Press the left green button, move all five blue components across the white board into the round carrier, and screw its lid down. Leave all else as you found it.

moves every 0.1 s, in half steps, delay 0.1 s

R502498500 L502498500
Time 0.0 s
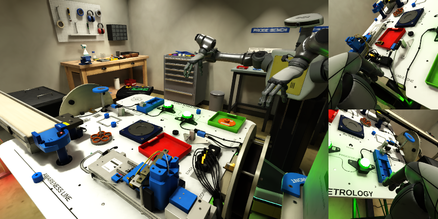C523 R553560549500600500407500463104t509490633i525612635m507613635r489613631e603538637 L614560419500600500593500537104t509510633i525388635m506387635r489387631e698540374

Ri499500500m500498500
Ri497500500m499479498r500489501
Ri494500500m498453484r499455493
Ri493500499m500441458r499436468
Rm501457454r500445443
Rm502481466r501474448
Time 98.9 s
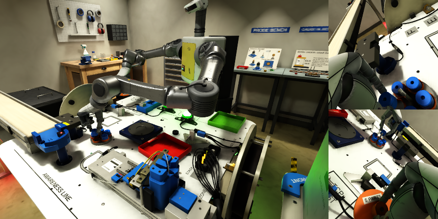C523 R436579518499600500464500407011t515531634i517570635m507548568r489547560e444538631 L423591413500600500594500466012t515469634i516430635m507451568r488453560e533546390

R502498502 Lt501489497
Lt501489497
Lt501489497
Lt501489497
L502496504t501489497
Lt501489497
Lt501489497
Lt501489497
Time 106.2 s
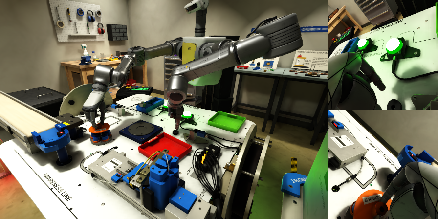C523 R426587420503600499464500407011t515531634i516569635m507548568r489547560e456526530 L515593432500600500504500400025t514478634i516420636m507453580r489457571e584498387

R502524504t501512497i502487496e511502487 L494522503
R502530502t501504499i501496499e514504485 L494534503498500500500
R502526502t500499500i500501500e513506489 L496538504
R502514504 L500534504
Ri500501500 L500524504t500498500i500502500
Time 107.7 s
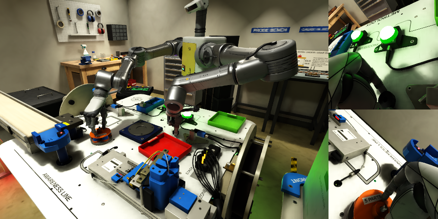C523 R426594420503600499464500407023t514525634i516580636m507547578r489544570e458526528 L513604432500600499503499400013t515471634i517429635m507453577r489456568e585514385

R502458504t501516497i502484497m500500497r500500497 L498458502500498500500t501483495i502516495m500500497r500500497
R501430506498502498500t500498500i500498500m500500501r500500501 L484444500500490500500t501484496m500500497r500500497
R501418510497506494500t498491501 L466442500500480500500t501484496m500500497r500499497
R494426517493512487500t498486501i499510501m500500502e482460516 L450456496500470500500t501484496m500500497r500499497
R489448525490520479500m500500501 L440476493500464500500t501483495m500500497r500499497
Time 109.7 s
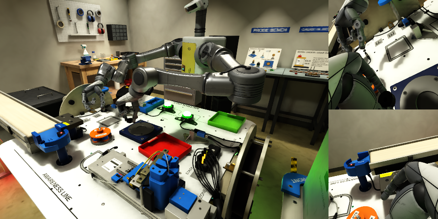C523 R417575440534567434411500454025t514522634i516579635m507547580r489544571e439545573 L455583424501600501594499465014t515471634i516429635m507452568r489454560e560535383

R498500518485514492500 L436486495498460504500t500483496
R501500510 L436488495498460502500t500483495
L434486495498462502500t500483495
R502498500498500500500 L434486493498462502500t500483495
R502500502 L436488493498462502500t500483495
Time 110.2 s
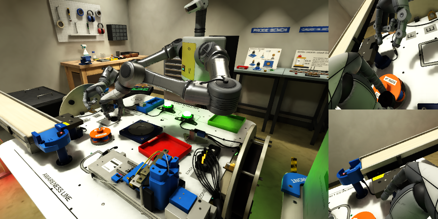C523 R416575442532561428409500459025t514522634i516579635m507547580r489544571e441552576 L438579422500600501600500499014t515471634i516429635m507452568r489454560e544544387

L440496495498462502500t500483495
L448506496498466502500t500483495
L466520498498478500500t500483495
L484528500498490500500t500483495
L496522502t500483495
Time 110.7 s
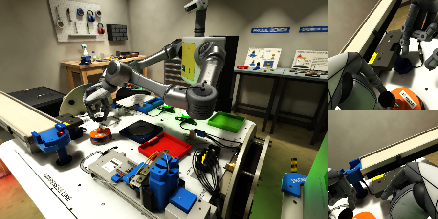C523 R416575442532561428409500459025t514522634i516579635m507547580r489544571e442553576 L426582421501600501597499523014t515471634i516429635m507452568r489454560e532550393

L502508502498498502500t500483495
Lt500483495
Lt500483495
Lt500483495
Lt500484495
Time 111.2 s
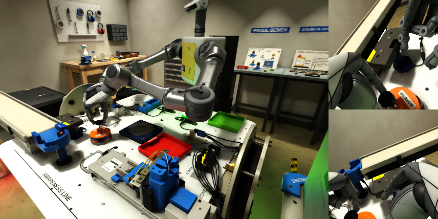C523 R416575442532561428409500459025t514522634i516579635m507547580r489544571e442553576 L426584421500600500597500524014t515471634i516429635m507452568r489454560e532552393

L502502502t500484495
L502512500t500483495
L502518500t500483496
L502516502t499483496
L502508502t499483496
L502502502t499483495
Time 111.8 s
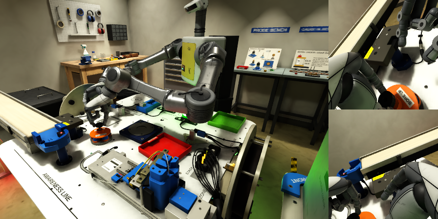C523 R416575442532561428409500459025t514522634i516579635m507547580r489544571e442553576 L426587420500600500597500524014t515471634i516429635m507452568r489454560e532553393

Lt499483495
Lt499483495
Lt499483495
R504504496t501503500i500498500 L502500502t499481494i503519494
R509516487t501504500i500496500 L502504502t499481494
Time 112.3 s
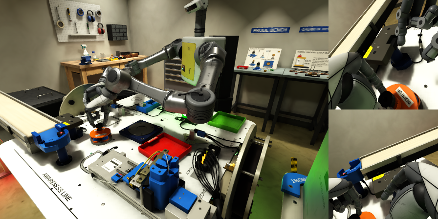C523 R416575442532561428409500459025t514522634i516579635m507547580r489544571e442553576 L426588420500600500597500524014t515471634i516429635m507452568r489454560e533554393

R515532475 L502506502t499481494
R520546464t501503500i500496500e521526456 Lt499481494
R523554456500502502500t500503500m500500499e528532449 Lt499481495
R523556456t500499500i499500500m499500500 Lt499481495
R520550464i500501500m499500500 Lt499481495
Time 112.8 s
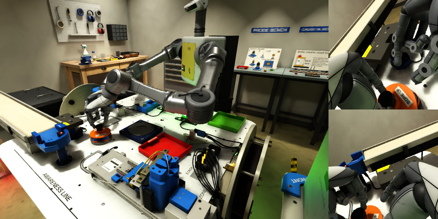C523 R420586433532561428409500459018t515527634i517575635m507547580r489544571e448560566 L426589420500600500597500524014t515471634i516429635m507452568r489454560e533554394

R513538477t500506499i500493499m500500499r500500499 Lt499481495
R507528491t500500501i500499500m501500500r500499500 L502498502500518500500t499481494
R504522500t500502500i500498500r500499500 L502500502500548500500t499481494
R504518500t500498501i500503501m500500501r500500501 L502498502500572500500t499481494
R502522502 L502498502500580500500t499481495
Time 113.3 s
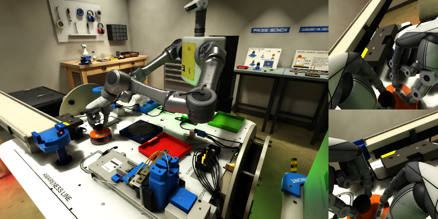C523 R422594429532561427408500460015t515529634i517573635m507547580r489543571e452565562 L426589420500600500600500503014t515470634i516429635m507452568r489454560e535550391

R500524502 L500498500502582500500t499482495i504520494
Rt499496501 L500500500502582500500t499482495
L500498500502564500500t499491498i502511498
Rt499494502 L502498500502534500500t500501500i499500500
Rt499493502i499500500 L504498498
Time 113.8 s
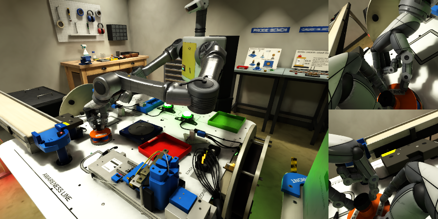C523 R423594429533560427409500459014t515531633i517574636m507547580r489543572e452565562 L426589420500600500582500442014t515470634i517428636m507452568r489454560e532543390

L509498495i499499500
Rt499492502 L511500493t500501500
Rt498491502 L511500493t500502500i501501499
L509500493t499505500i501500499m500500501r500500501
Rt498490501i499500499 Lt498508500i501498498m500501506r500502505
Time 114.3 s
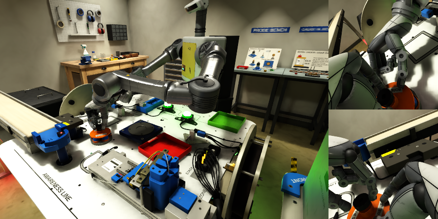C523 R422594429533560427409500459014t515530634i516574636m507547580r489543572e452565561 L428589419500600500581501441021t515473634i515419636m507452568r489454560e534542389

L502500498t498511500i501496499r500501506
Rt498489501 Lt498512500i501493499m500500507r500501506
Rt498489502 Li501493500m500500506r500501506
Rt499498501i500498500r500500499 Li500496500m500500506
Rt500506499i501492499m500500497r500500497 Li500500501r500501503
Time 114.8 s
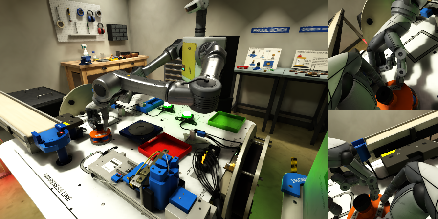C523 R422594428533560427409501459014t515529633i516574635m507547580r489543572e452565561 L429589419500600500581500441039t513486634i517410635m507453577r489456569e534542389

Rt501513497i502487497 L496500502r500500502
Rt501512497m500500496r500500497 Lr500500501
Rt499494502i499507502m500500502r500500502
R494520501t498488503
Rt497483504
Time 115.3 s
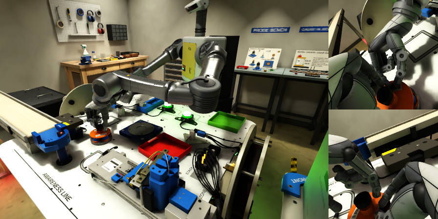C523 R423595428533560427409500459001t517538631i517566634m507547578r489543570e452565561 L428589419500600500581500441039t512487634i516411636m507453580r489456571e533542389

Rt497482504i499509502 L504498502498498500500
Rt497481504i499508501m500500501 L519500508498484498500
R500520504504500502500t496479504i498508501 L535502514500470498500
R502522504t496478503i498507500 L543502515500464500500
Rt496477503 L541500513500462502500
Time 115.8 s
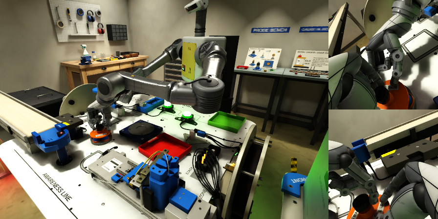C523 R422594428532561427409500459009t516535633i517575636m507547580r489543571e452565561 L433589421501600500588499453040t512487634i516409636m507453580r489456571e540542387

Rt496476502 L534500504500462500500i500504499
Rt496475502i499502500 L528500497500462500500i499505499
Rt496474502i499500500 L519502488500460500500i499505499
L510502483500460500500i498503500
Rt496475502i500499501 L500500482500460500500i497499500
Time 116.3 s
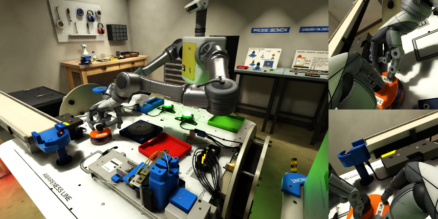C523 R422594428532561427409500459016t515530634i516577635m507547580r489543571e452565561 L440589420500600500599500489036t512487634i517416635m507453580r489456571e548544386

Rt496475501i500498500 L490502485500460500500i498496500
Ri500498500 L479502490500460500500i498495500
Ri500497500 L470502497498464498500i499494500
L465502504498474498500i500493501
L462500512498484498500i500493501
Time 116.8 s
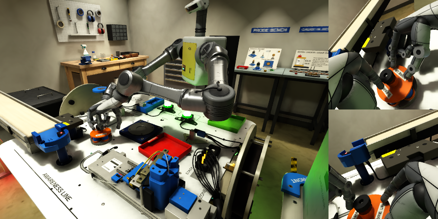C523 R422594428533561428409501459020t514525634i516575636m507547580r489543571e451564561 L437589417500600500598500519037t512487634i514414635m507453580r489456571e542551389

Rt497481501 L468500521i501495501
Rt497482501i500499499 L475500529
Rt497484502 L488500535i502500500
L502500536i502502500
Rt497485502 L515500532i501503499
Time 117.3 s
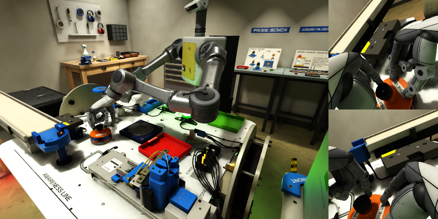C523 R422594428533560428409501459020t514524635i516574635m507547580r489543571e451564561 L431589424501600500597500524041t512487634i516407636m507453580r489456571e535554393

Rt498485501 L523500525i501505499
Rt498486500 L531502511i500505500
L534502498i500505500
Rt498487500 L532500483e534488486
L525500473i498503500e532482485
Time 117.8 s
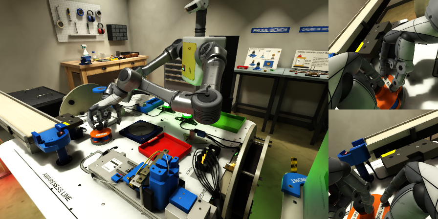C523 R422594428533560428409501459019t514525635i516574635m507547580r489543571e451564561 L438589427500600500597500523038t512487634i518414635m507453580r489456571e541554391

Rt498488501 L510500465e521482488
L496502463i498497500
Rt498488501 L482502466i498495500
Rt498489501 L473502475i498492500
L465502488i499490500
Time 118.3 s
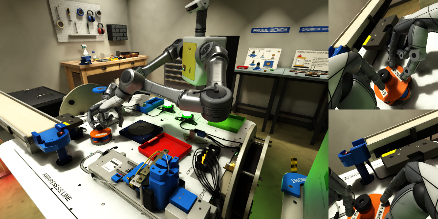C523 R422594428533561428409501459019t514525634i516574635m507547580r489543571e451564561 L438589419501600500597500524036t512487634i515418635m507453580r489456571e543551389

Rt498490501 L461502504i500490500
Rt498491501 L464500518i501493500
L473500529
Rt499492501 L486500535i502500501
Rt499493501 L500500534i502501501
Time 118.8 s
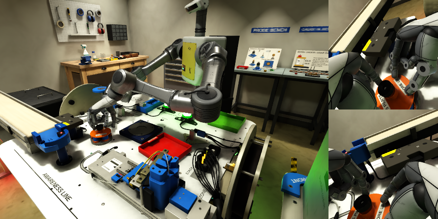C523 R422594428533561428409501459019t514525634i516574635m507547580r489543571e451564561 L431589422501600500597499524041t512487634i515406635m507453580r489456571e535553392

L515500530i501503500
Rt499494501 L524500523i500505500
L531500511i500505500
Rt499495501 L534500500i500507500
L532500483
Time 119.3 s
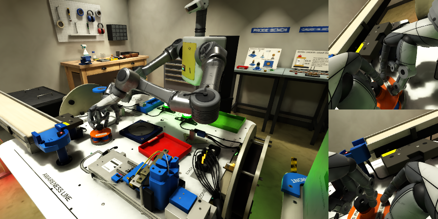C523 R423594428533561428409501459018t514525634i516574635m507547580r489543571e451564561 L436589428500600500597500523040t512487634i517408636m507453580r489456571e539554392

Rt499495501 L523502470i498504499
Rt499495501 L510502465
L496502463i498498500
Rt499496502i500501501 L484502466i498495500
L473502475i499493501
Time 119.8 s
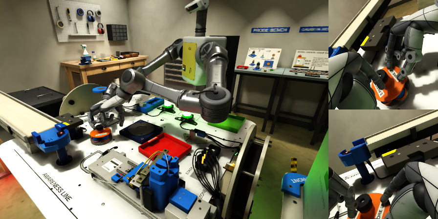C523 R423594428533561428409501459017t515526634i516574635m507547580r489543571e451564561 L439589420500600500597500524035t512487634i516418635m507453580r489456571e544551389

Rt499496501 L463502490i499491501
L459502504i500490501
L464502518i501493500
L473500525i502497500
Rt499497501 L486500519i503500500
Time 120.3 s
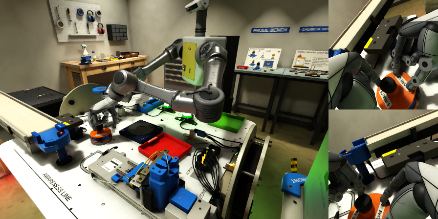C523 R423594428533561428409501459018t515526634i516574636m507547580r489543571e451564561 L431589421501600500597499524041t512487634i515407635m507453580r489456571e536553392

L495500509i502502500
Ri499500499 Li501503500
Li500504500
hold
Li499505500
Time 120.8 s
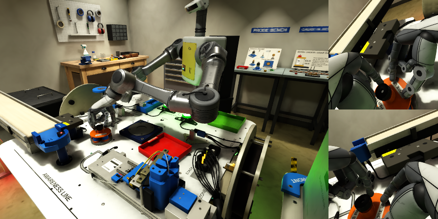C523 R423594428533561428409501459017t515527634i516574635m507547580r489543571e451564561 L430589422501600500597500524040t512487634i516409635m507453580r489456571e535553392

Rt500497500 L500502500
Li500505500
hold
Li501506500
L500502500
Rt500498501
R496524504 L501500508
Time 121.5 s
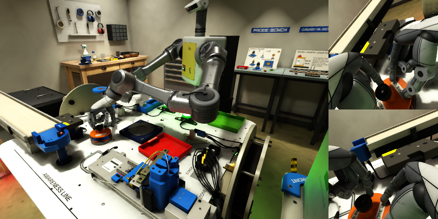C523 R423594428533561428409501459018t515527634i516574635m507547580r489543571e451564561 L430590422500600500597500524040t512487634i516410635m507453580r489456571e535554392

R496520504 L506500523i500506499
Rt500499501 L513500532
Ri500500501 L523500529500500500500i500508499e506498497
R498520504 L532500518i500509500e519496492
L536500504
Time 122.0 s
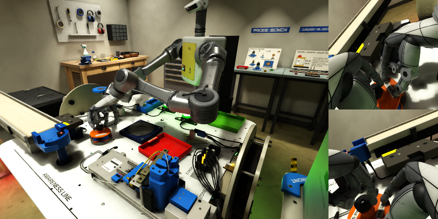C523 R423594428533561428409501459017t515527634i516575636m507547580r489543571e451564561 L435590428500600500597500523037t512487634i517415635m507453580r489456571e537554392

Ri500499500 L533500490
L526500479i499501500
L517502472i500497500
L506500468i500495500
L492500467i500494500
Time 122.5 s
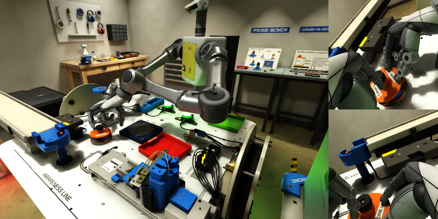C523 R423594428533561428409501459016t515528634i516574636m507547580r489543571e451564561 L440590422500600500597500524036t512487634i517417635m507453580r489456571e544551389

L477500471i499493501
Ri500499499 L468502482i499491501
L462502498i500490501
Ri500500499 L464502512i501492500
Ri500501500 L471500523
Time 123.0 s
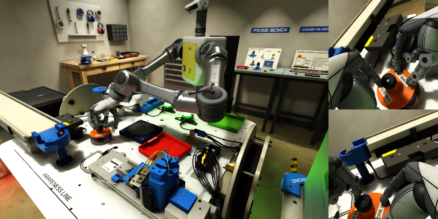C523 R423594428533561428409501459016t515527634i517573635m507547580r489543571e451564561 L433590419501600500597499524041t512487634i515408636m507453580r489456571e539552391

L482500532
L494500536i501502500
L506500535i501503500
L519500528i501504500
L530500519i500505500
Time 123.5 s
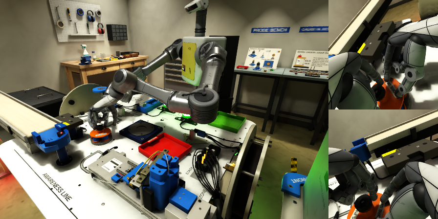C523 R423594428533561428409501459016t515527634i517574635m507547580r489543571e451564561 L433590427500600500597500524042t512487634i517406635m507453580r489456571e536554393

L536500506i499506500
L533500492i499506500
L527500477
L518502468
L504502462i498499499
